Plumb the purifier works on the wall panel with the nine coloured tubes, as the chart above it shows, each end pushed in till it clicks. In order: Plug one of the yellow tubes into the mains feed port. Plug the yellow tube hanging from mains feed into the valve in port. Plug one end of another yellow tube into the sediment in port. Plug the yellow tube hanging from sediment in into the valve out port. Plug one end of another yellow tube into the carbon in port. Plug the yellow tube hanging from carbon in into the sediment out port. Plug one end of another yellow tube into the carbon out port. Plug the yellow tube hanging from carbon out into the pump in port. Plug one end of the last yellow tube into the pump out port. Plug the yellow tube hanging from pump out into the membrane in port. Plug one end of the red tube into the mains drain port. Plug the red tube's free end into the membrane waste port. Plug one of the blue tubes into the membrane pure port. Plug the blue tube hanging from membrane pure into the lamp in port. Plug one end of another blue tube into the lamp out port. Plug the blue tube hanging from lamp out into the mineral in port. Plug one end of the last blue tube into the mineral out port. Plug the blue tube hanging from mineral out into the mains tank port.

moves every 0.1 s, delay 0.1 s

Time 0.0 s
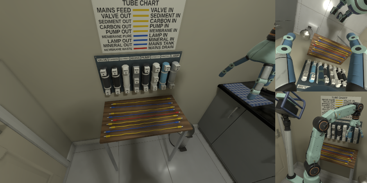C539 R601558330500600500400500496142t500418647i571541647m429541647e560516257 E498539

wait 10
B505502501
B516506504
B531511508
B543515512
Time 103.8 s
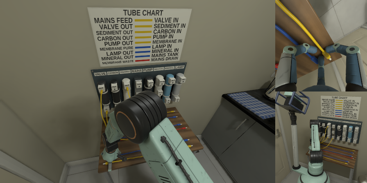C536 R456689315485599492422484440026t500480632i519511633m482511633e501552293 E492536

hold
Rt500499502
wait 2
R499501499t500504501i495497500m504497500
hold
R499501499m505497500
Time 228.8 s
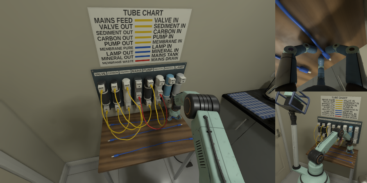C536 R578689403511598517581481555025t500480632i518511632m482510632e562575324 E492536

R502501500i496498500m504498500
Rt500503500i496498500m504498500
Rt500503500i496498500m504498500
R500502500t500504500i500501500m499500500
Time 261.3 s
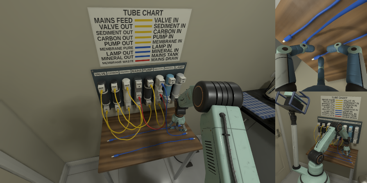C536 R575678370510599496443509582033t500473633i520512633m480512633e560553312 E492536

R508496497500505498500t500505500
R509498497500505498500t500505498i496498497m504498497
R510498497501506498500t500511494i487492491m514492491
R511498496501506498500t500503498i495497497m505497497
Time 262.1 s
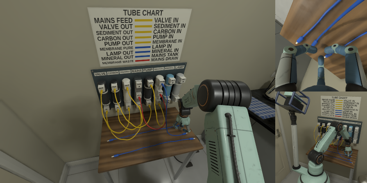C536 R584676367514599495458510590024t500480632i517510632m482510633e563551310 E492536

R508499497500504498500
R506499498500503498500
R504499499500502499500
R502500499
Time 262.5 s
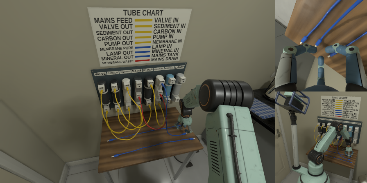C536 R587676366516598495462511592025t500479632i518510633m482510633e564551310 E492536

hold
hold
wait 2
R498506498501500501500
R496512496502500503500
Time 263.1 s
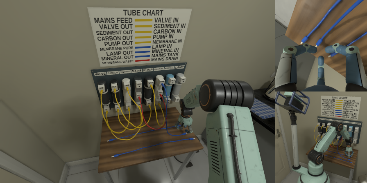C536 R587677366516599495463511592025t500479632i518510633m482510633e564551310 E492536

R495518495502499504500
R495522495502499504500
R497521496501500503500
R498516498
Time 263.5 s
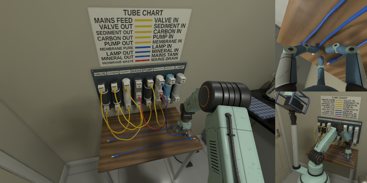C536 R585685364511599498461506592025t500479632i518510633m482510633e565555312 E492536

R499511499
R499507499
R500504499
R500502500
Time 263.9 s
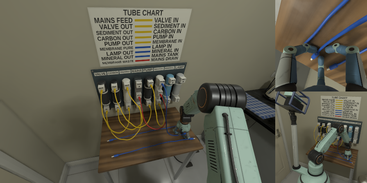C536 R585689363511599497462506592025t500479632i518510633m482510633e565557314 E492536

hold
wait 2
R501499500t500506500i495498500m505498500
R501498501
Ri495497500m505497500
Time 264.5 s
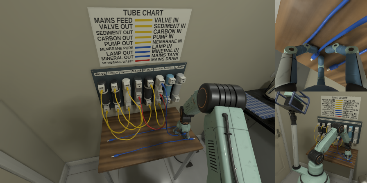C536 R585689363511599498462506592018t500484633i515509633m485509633e566557314 E492536

R500500500t500504500i495497500m505497500
Rt500504500i496497500m505497500
Rt500499500i495497500m500500499
R500501500i495497499
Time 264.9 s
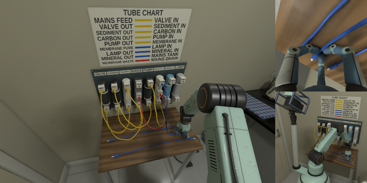C536 R585689363511599498462506592011t500486633i511507634m488508634e565557314 E492536

Rt500498499i495497499
Ri495497499
Ri495497499
Ri495497499
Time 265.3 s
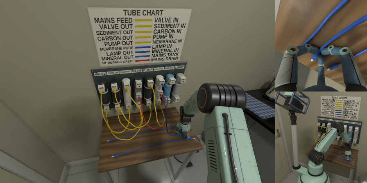C536 R585689363511599498462506592010t500483633i506504633m487508632e566557314 E492536

Ri495497499
Rt500501499i499499499
Rt500513492i486491486m515491489
Rt500523482i475485468m526484473
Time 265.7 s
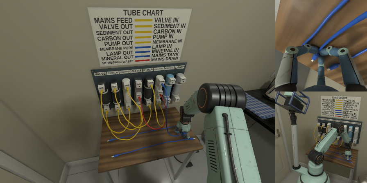C536 R585689363511599498462506592005t500484632i503502632m490507631e566557314 E492536

Rt500529474i470482453m530482461
Ri469482454m528483464
Rt500526478i470482459m527484466
Rt500523482i471483466m524485471
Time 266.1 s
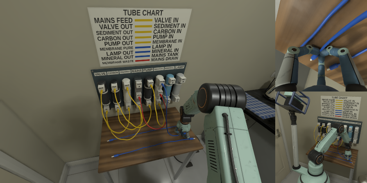C536 R585689364511599498462506592000t500488631i503503631m494505631e566557314 E492536

Rt500520485i473484471m521486476
Rt500518487i476485476m518488480
Rt500515490i479487481m515490485
R500498500i480487481
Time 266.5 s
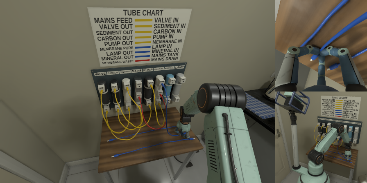C536 R585689364511599498462506592001t500488632i503503632m494506632e566557314 E492536

R500494501500499501500
R500488504501495500500
R500482507501491500500
R499477512502485500500
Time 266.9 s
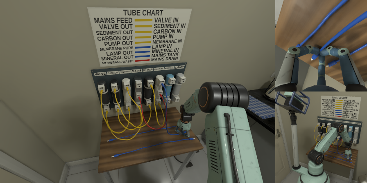C536 R585684365510599499455505589001t500487632i503503633m494506632e565554312 E492536

R499475517502479500500
R500474521503474499500
R500474524504470499500
R500474525504469499500t500517488i478486478m517488482
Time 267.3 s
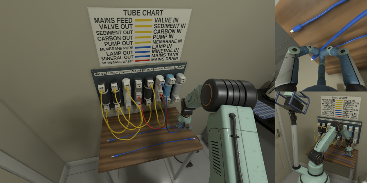C536 R585673374510599508425502567001t500487632i503503633m494506632e564549309 E492536

R500474525503469499500t500519485i475484473m520487478
R500474525503468499500t500522482i473483468m523485473
R500473525504468500500t500524479i470481462m525484468
R500474524504469500500t500526476i469480457m527483463
